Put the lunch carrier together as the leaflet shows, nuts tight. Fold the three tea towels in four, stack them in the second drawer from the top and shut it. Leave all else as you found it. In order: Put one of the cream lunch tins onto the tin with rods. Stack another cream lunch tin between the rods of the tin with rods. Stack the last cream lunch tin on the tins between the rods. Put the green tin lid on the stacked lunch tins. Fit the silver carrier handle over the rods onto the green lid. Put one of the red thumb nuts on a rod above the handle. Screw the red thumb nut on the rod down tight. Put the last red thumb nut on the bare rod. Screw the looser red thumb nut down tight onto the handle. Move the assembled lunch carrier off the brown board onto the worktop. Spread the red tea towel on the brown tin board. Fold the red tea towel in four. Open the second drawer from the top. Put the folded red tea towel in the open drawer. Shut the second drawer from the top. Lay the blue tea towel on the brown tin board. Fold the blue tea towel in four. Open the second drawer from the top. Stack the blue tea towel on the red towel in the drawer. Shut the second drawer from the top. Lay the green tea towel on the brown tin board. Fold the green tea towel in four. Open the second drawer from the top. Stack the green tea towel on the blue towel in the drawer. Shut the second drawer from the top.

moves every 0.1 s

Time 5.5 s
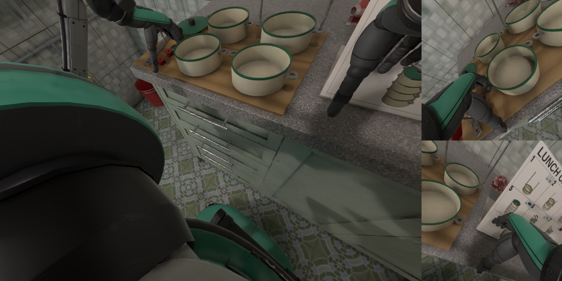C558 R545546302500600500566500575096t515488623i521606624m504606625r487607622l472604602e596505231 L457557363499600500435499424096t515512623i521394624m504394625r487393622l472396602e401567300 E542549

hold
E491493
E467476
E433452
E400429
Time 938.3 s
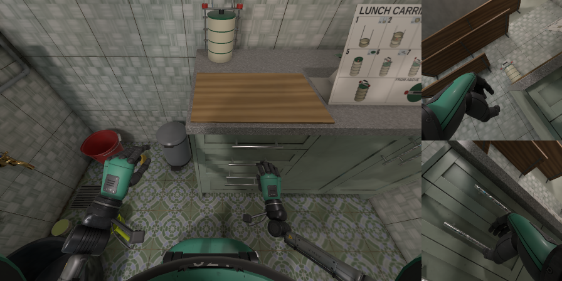C552 R549646326497557582498418557039t515520624i521574625m504574625r488574622l472576609e596588223 L450595314523547585488588454017t515476624i515431626m507457574r490460566l478461560e430581180 E500545

R509473479494496500500t500501500i500499500l500499500e527473482
R507477482495497500500t500504500i500497500m500498500r500499500e523475486
R505483486497498500500t500497501i500501501m500499500
R503489491498498500500
R502494496
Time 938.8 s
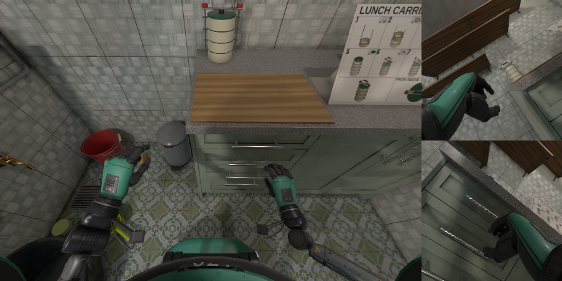C552 R552635317493564576494423564035t515522624i521572626m504572625r488573622l472575609e608575217 L450595314523547585488588454017t515476624i515431626m507457574r490460566l478461560e430581180 E500545

Rt500499500
hold
hold
R500497500 L500497500
R500490500e499493497 L500490500501500500500e497493500
R500482500e498485496 L500482500e493485500
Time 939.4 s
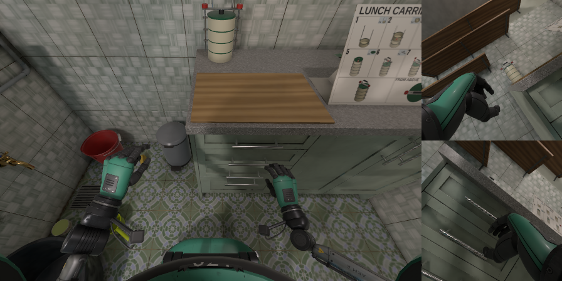C552 R552634317493564576494423564036t515521624i521572626m504572625r488573622l472575609e608575217 L450594314523547585488588455017t515476624i515431626m507457574r490460566l478461560e429581180 E500545

R500475500501500500500e498479495 L500475499e489480500
R500475499e499479495 L500474499e488479500
R500477500e499480496 L500477500e491480500
R500479501e498480497 L500479500e494481500
R500479500e498480497 L500480500e494481500
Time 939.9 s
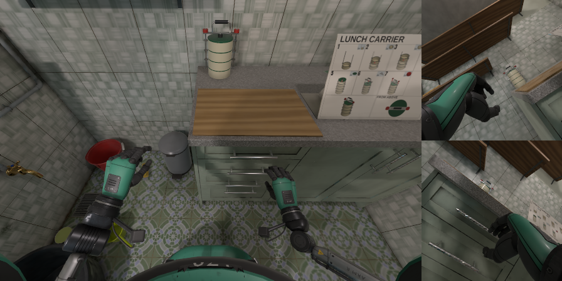C549 R552634322493564577494423563036t515521624i521572626m504572625r488573622l472575609e608577220 L450594319523546586488589455017t515476624i515431626m507457574r490460566l478461560e424583185 E500545

R500480499e498481496 L500481500e494481501
R500482499499500500500e497482497 L500482500e495481501
R500487500e495484498 L500486500e497482501
Le497489501
R500500500 L500500500499500500500
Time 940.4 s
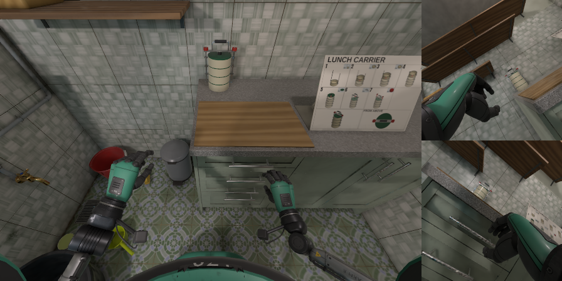C547 R552637326493564576494423564036t515521624i521572626m504572625r488573622l472575609e606579222 L450597322523546586488589455017t515476624i515431626m507457574r490460566l478461560e422585189 E500545

hold
hold
hold
L500499500
Rt499497501i499504501m500497499r500499500
Rt500488502i498515502m500484489r500489495l501495500
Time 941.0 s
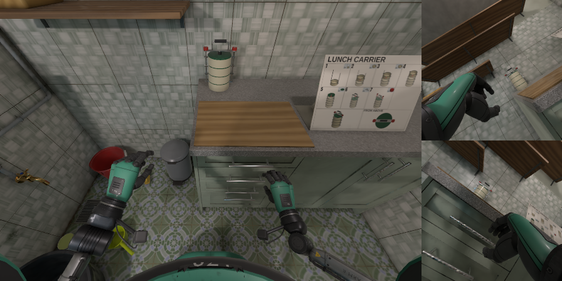C547 R552637325493564576494423564038t515520625i521574626m504571624r488572622l472575609e606579221 L450597322523547585488588454017t515476624i515431626m507457574r490460566l478461560e421585188 E500545

Rt500476501i496526500m501473470r501473479l504478492
Rt500473498i495527497m502476458r502469459l507464471
Rt500478497i496519496m502487462r503479455l506470456
Rr501493466l502487463
Rr500500484l500498481
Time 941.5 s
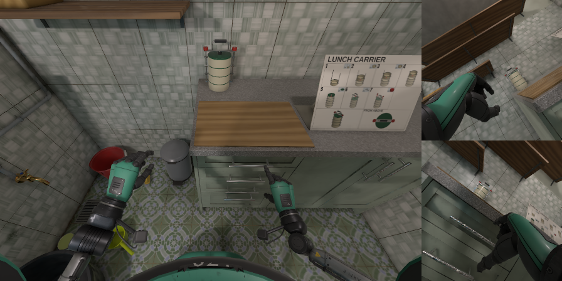C547 R552637325493564576494423564070t515489623i515605624m506543576r490540570l479538565e606579221 L450597322523547585488588454017t515476624i515431626m507457574r490460566l478461560e421585188 E500545

Rm500500497l500500495
R500499500t500501500i500499500r500500498l501500498
R500495500499500500500r500500499l501500498
R501490501498499500500t500507501i500498500l500501497
R502480502497498499500i499496500
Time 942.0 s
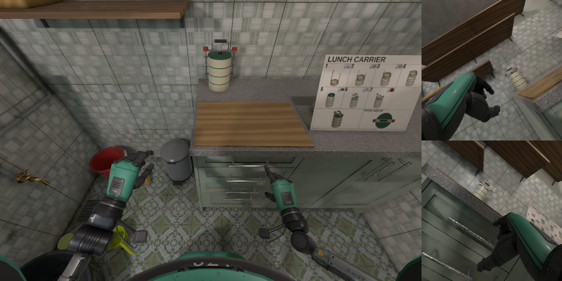C547 R552635325493565575494424565066t515491623i516600626m506543574r490540566l479538561e607578221 L450597322523547585488588454017t515476624i515431626m507457574r490460566l478461560e421585188 E500545

R502470503495497499500t500510502i499495501r500500499
R503461504494496499500t500503500i500503499
R502456504493495499500t500507500i500501498
R502454507493494499500t500510499i500497498
R502454509493494499500t500512500r500500501e525444529
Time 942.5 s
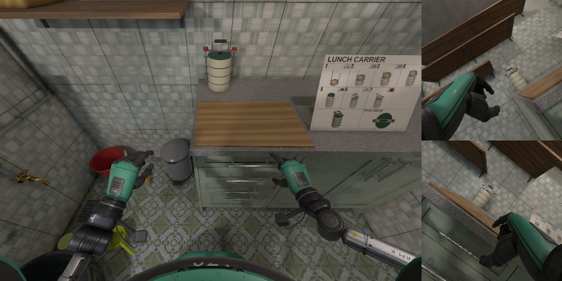C547 R554612328488574566486433573048t515505624i515592626m506543574r490540566l478539560e619560226 L450597322523547585488588454017t515476624i515431626m507457574r490460566l478461560e421585188 E500545

R501455512495496499500t500512500i500491499e519445531
R501457516499497500500t500505500i500488500
R502459519501498500500t500504500i500488500
R502460521502498501500t500503500i500494500
R502463521502498501500i500496500
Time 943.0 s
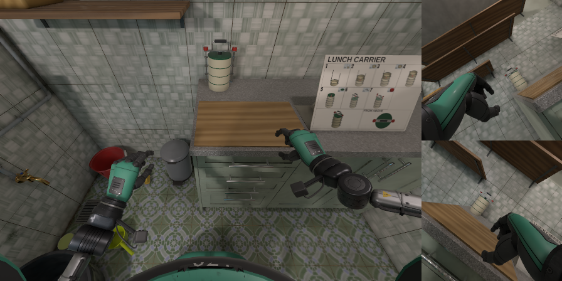C547 R554590337484575564482434573032t515514624i515579625m506543574r490540566l478539560e625533241 L450597322523547585488588454017t515476624i515431626m507457574r490460566l478461560e421585188 E500545

R501469518501498500500t500503500
R501478513501499500500i500496500r500500499
R501485508t501509499i501489499m500500498r500500498l500500498
Rt500501500i500499500m500501500r500501500l501500500
R500498501i500503500m500500501
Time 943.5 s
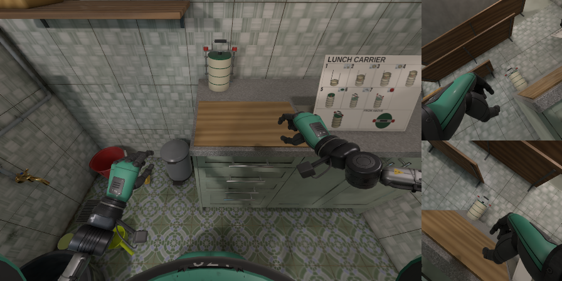C547 R554582342483574565481433572023t515519624i515572625m506544573r490540565l479539559e625524244 L450597322523547585488588454017t515476624i515431626m507457574r490460566l478461560e421585188 E500545

Rr500500501l500500501
hold
hold
Re501507496
Re502512491
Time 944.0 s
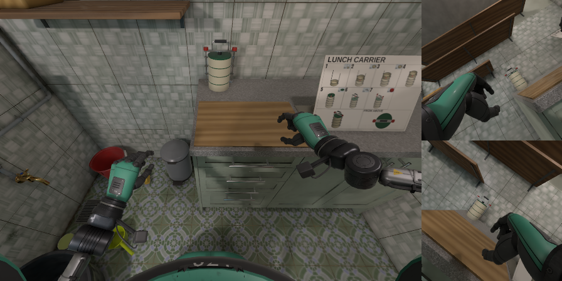C547 R554582342483574565481433572028t515517624i515577625m506543575r490540566l478539560e625525243 L450597322523547585488588454017t515476624i515431626m507457574r490460566l478461560e421585188 E500545

Re502513490
R500500500500499500500e501512493 Le499500500
R499500500e502511493
Re500508496 Le500500500
hold
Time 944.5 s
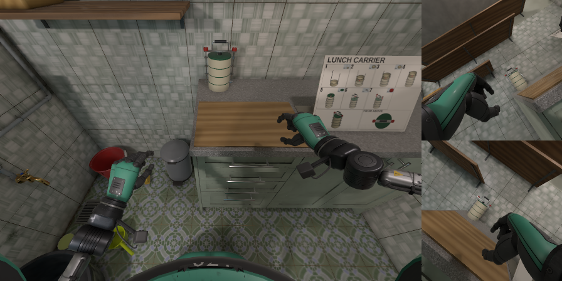C547 R554582342483574565481433572028t515517624i515577625m506543575r490540566l478539560e625531240 L450598322523547585488588454017t515476624i515431626m507457574r490460566l478461560e421585189 E500545

hold
Re500503499
hold
hold
hold
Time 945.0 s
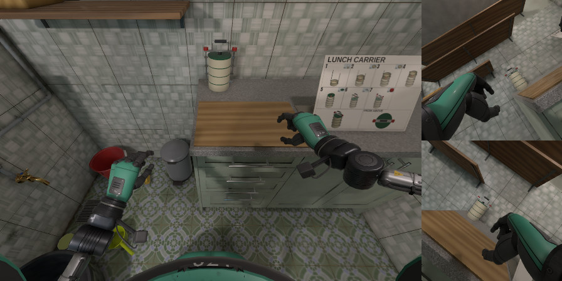C547 R554582342483574565481433572028t515517624i515577625m506543575r490540566l478539560e625532240 L450597322523547585488588454017t515476624i515431626m507457574r490460566l478461560e421585189 E500545

Re500504498 Le500500500
R499499500
hold
hold
hold
hold
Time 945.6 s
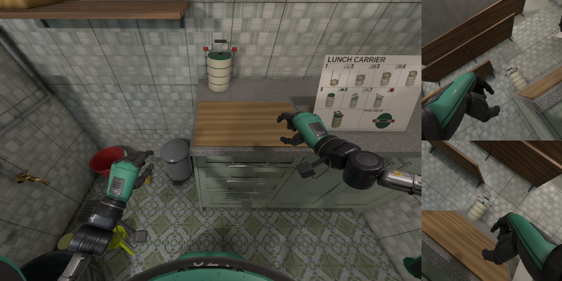C547 R554582342483574565481433572028t515517624i515577625m506543575r490540566l478539560e625533239 L450597322523547585488588454017t515476624i515431626m507457574r490460566l478461560e421585188 E500545

hold
Re500501499
hold
R500500500e499500500
Re499499500
Re499500500
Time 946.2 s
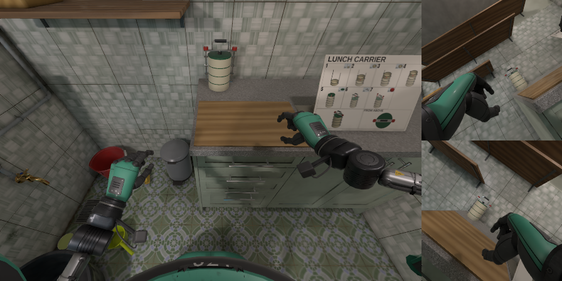C547 R554581342483574565481433572028t515517624i515577625m506543575r490540566l478539560e625533239 L450597322523547585488588454017t515476624i515431626m507457574r490460566l478461560e421585188 E500545

Re500501500
Re500500499
Re500500499
Re500500500
Re499500500
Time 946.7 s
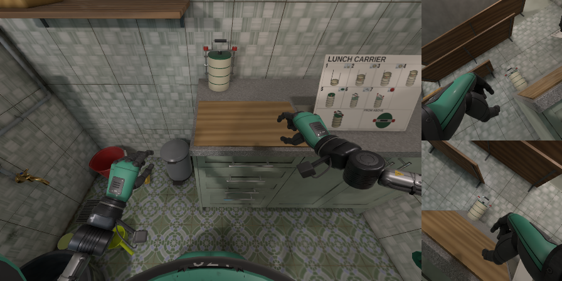C547 R554581342483574565481433572028t515517624i515577625m506543575r490540566l478539560e625533239 L450597322523547585488588454017t515476624i515431626m507457574r490460566l478461560e421585188 E500545

Re499500500
Re500501500
Re500500499
hold
hold
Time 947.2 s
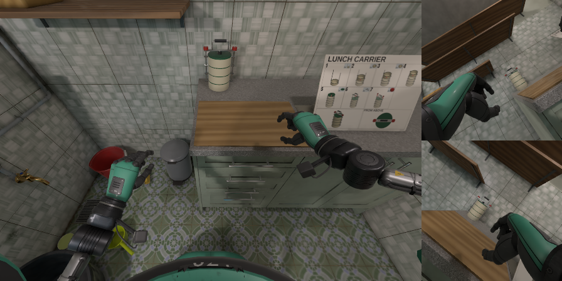C547 R554581342483574565481433572028t515517624i515577625m506543575r490540566l478539560e625533239 L450597322523547585488588454017t515476624i515431626m507457574r490460566l478461560e421585188 E500545

hold
R498500500500499499500
R494500501500498499500
R488500502500497499500
R482500502500496499500
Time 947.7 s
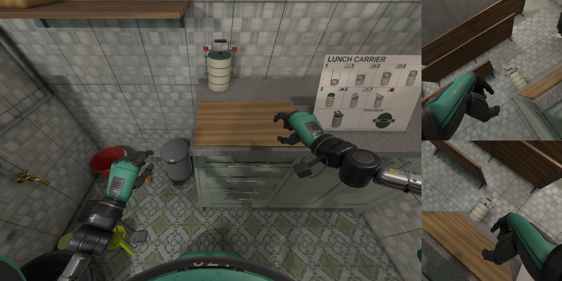C547 R552582343482575564478433571028t515517624i515577625m506543575r490540566l478539560e625534240 L450597322523547585488588454017t515476624i515431626m507457574r490460566l478461560e421585188 E500545

R476499503500495498500
R473498503500494498500e496520513
R471496502501493499500e495526510
R472496501501494500500e493530509
R474493503502495501500e492532507
